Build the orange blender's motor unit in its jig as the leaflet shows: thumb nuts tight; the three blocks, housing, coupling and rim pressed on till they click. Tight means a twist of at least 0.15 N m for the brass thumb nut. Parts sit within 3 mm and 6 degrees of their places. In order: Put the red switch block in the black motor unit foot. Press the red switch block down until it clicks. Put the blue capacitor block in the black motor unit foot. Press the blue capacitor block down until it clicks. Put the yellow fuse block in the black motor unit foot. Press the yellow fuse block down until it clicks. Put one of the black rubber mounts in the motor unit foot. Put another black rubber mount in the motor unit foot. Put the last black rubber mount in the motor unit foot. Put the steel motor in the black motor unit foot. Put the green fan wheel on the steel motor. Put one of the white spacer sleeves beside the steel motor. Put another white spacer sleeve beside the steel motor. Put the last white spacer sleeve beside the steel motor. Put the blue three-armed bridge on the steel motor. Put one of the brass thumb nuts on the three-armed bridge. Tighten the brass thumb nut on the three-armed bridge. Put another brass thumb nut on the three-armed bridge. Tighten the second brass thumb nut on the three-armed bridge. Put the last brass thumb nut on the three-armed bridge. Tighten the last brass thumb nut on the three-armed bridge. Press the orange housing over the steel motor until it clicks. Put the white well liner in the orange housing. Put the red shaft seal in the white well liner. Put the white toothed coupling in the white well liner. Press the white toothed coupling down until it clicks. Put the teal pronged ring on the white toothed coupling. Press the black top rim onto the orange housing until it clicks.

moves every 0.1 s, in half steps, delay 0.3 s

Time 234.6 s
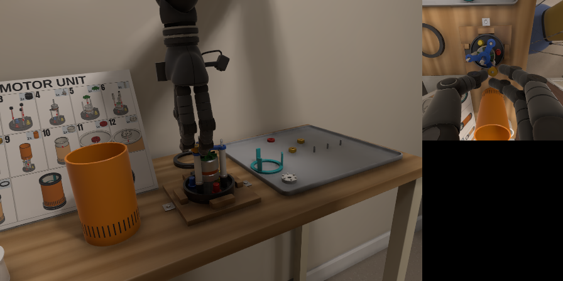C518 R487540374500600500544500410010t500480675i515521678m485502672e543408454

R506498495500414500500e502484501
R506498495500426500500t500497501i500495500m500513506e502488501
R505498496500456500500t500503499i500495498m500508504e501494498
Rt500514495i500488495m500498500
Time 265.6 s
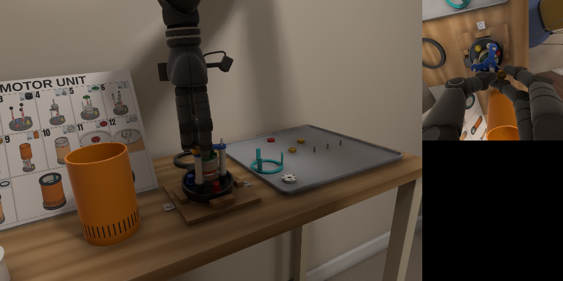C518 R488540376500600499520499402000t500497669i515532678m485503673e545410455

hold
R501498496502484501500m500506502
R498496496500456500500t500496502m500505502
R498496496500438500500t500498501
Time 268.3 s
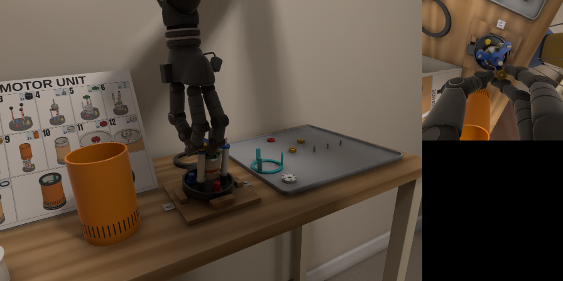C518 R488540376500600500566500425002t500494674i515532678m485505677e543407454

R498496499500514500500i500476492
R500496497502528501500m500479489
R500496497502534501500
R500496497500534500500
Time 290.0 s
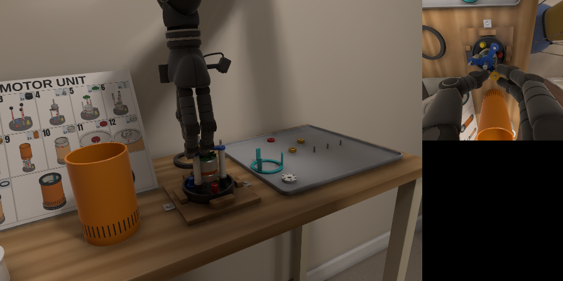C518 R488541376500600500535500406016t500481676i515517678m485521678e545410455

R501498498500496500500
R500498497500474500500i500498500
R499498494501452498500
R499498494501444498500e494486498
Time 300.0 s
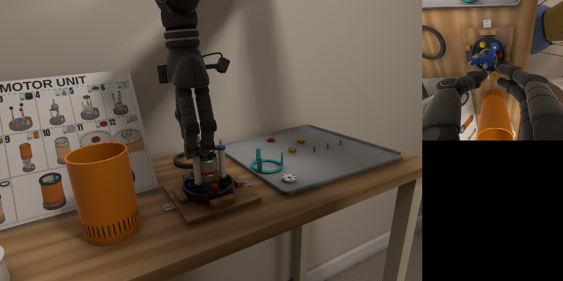C518 R488541376501600500535500406022t500477676i515522677m485522677e545411455

R498498496500462500500
R498496496500446500500
R498498496500442500500
R498498496500456500500t500505500i500495500m500495500e498490499
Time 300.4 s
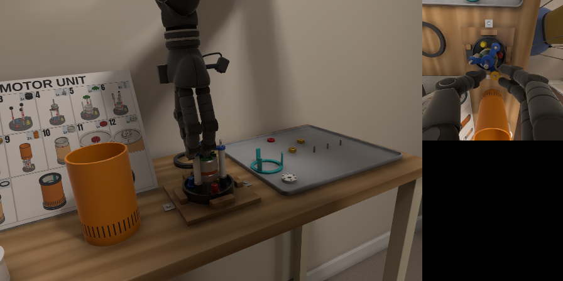C518 R488541376500600500543500410026t500475677i515523678m485523678e545410455

R501498496500480500500
Rt500505500i500494500m500495500
Rt500505500i500494500m500495500
R500498497t500505500i500495500m500495500
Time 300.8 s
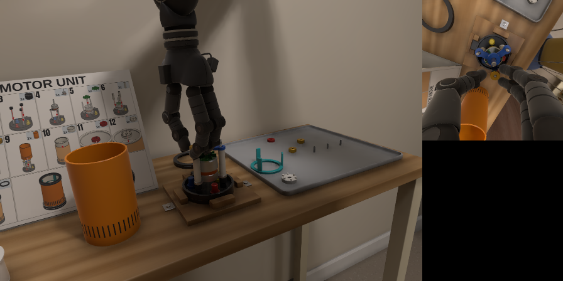C518 R487541376500600500572500431022t500477677i515521678m485521678e543408454

Rt500502499i500498499m500499499
Rt500507497i500493497m500495498
Rt500513494i500489495m500491496
R500498497500508500500t500513494i500488495m500490496
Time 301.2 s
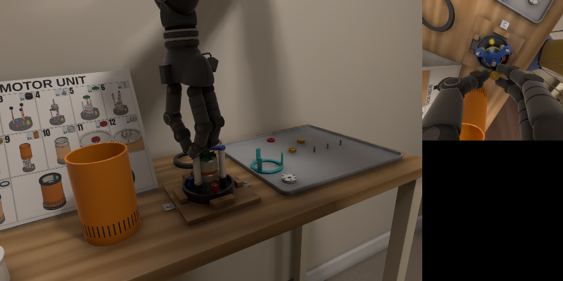C518 R487541376500600500572500431011t500483677i515517679m485516678e543408454

R500496497500524500500t500513494i500487495m500490496
R501496498502536501500t500513494i500486495m500490496
R501496498502540501500
R501496498500540500500t500514494m500490496
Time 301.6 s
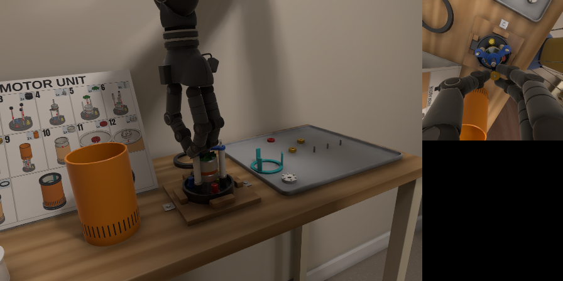C518 R487541376501600500569500427008t500485675i515516678m485515677e543408454

R500496497500538500500t500515493i500487495m500489496e510502507
R500496497502530501500t500518492i500486494m500487495
Rt500520491i500485494m500484494
R500498497500504500500i500486494
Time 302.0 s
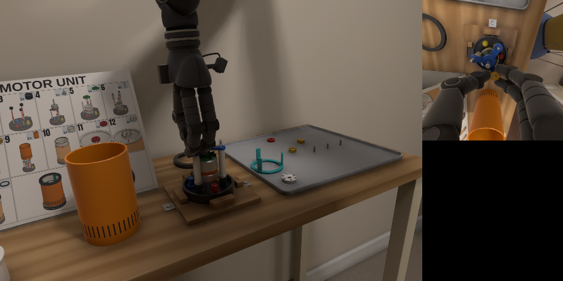C518 R488541376500600500544500410006t500485675i515514677m485514677e545411455

hold
R498496496t500519491
Rt500510496i500493497m500491497
Rt500500499i500499500m500499500
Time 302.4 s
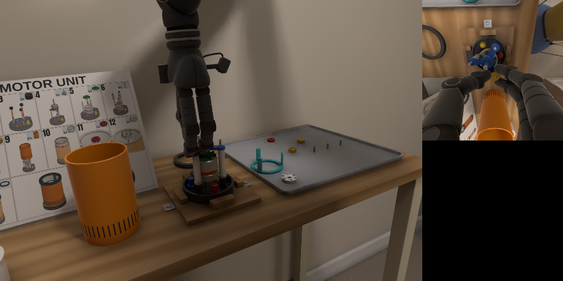C518 R488541376500600500535500406006t500486675i515513677m485515677e545410455

Rt500499500i500501500m500501500
Rt500498500i500503500m500503500
Rt500497500i500504500m500504500
Rt500493500i500508500m500507500
Rt500493500i500508500m500506500
Rt500495501i500507500m500504500
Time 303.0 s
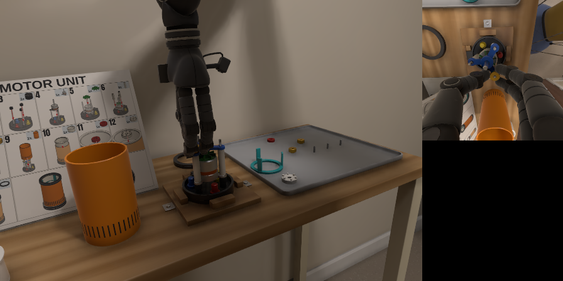C518 R488541376500600500535500406009t500484676i515514678m485517678e545410455

Ri500503500m500501500
hold
R502498497500486500500t500499500i500499500
R501498496500462500500
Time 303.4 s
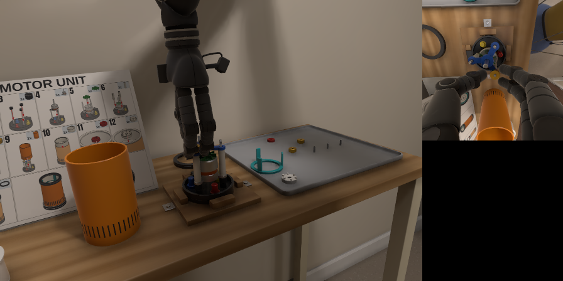C518 R487541376500600500535500406025t500476676i515524678m485523678e545410455

R498498496500446500500
R498498496500442500500
R498498496500456500500t500508500i500492500m500492500e498486499
R498498496500480500500t500502500i500498500m500498500
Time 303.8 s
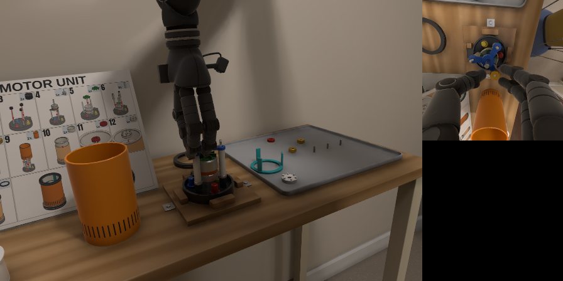C518 R488541376500600500547500412026t500475677i515524678m485524678e544410455

Rt500510497i500492498m500493498
Rt500505500i500499500m500495500
Rt500504501i500501501m500496501
Rt500498501m500498501
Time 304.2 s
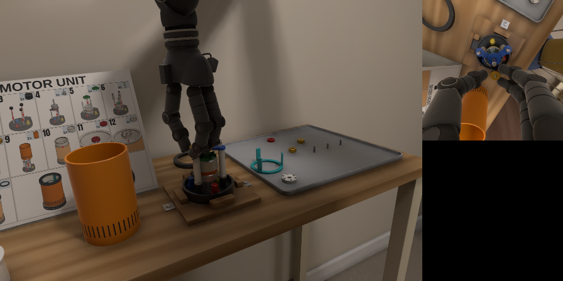C518 R487541376500600500572500431018t500479677i515520678m485519678e543407454

Rt500503499i500495499m500498499
Rt500511495i500489496m500492496
Rt500514494i500488495m500490495
Rt500509496i500492497m500493497
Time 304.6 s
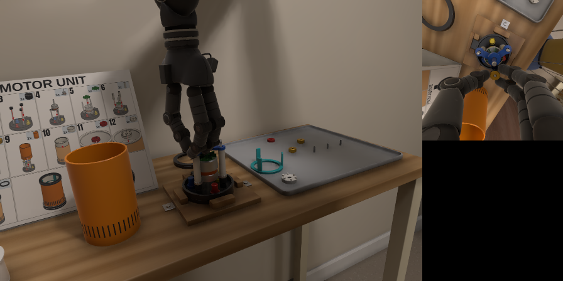C518 R487541376500600500572500431013t500483676i515520679m485516678e543407454

R501496498500508500500t500511495i500490496m500493497
R501496498500526500500t500513494i500488495m500492497
R501496498503538500500
R501496498503540500500t500514494i500487495m500491497
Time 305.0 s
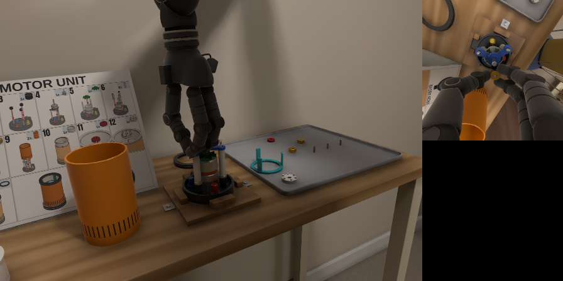C518 R487541376500600500572500430008t500486675i515518678m485513676e543408454

R502496497500540500500
R502496497500540500500t500515494m500490497
R501496498500532500500t500517492i500487495m500487495
R500496497500516500500t500520490i500486494m500484493
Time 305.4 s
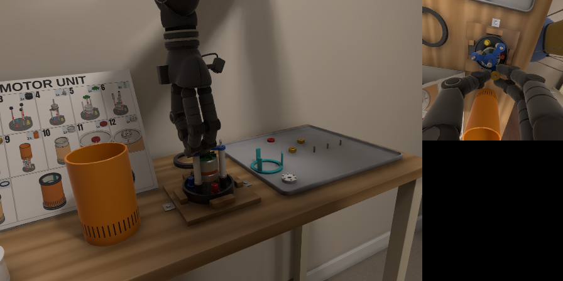C518 R487541376500600500553500415007t500486675i515517677m485513676e544409454

Rt500520490i500485494m500483493
hold
hold
Rt500511495i500492497m500491496
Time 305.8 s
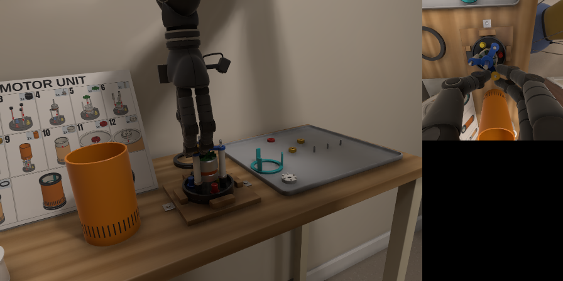C518 R488541376500600500534500406006t500486675i515515677m485514677e545411455

Rt500501500i500501500m500499500
Rt500499500i500502500m500501500
Rt500497500i500503500m500502500
Rt500497499i500503499m500503499
Rt500493500i500505500m500506500
Rt500493500i500506500m500507500
Rt500494501i500504501m500505501
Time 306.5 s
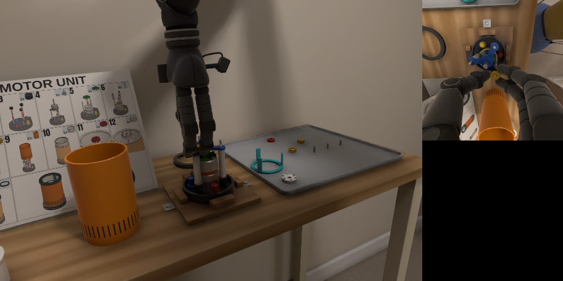C518 R488540376500600500534500406011t500484676i515519678m485516678e545411455

R501498496i500501501
hold
R500498497500486500500e502494501
R498498496500460500500
